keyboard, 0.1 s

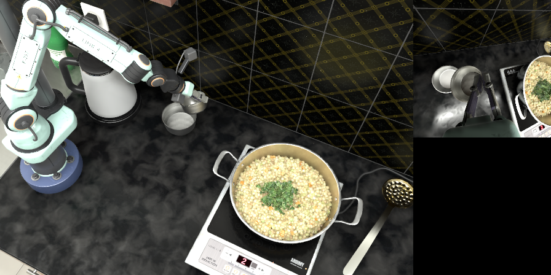R -33 925 706, 50 82 27, 83 -37 -42, 3. Camera 1144, -2 85 53, 100 2 0

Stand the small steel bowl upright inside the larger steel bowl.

> a7 f11 w7 i3 e1 j2 x3
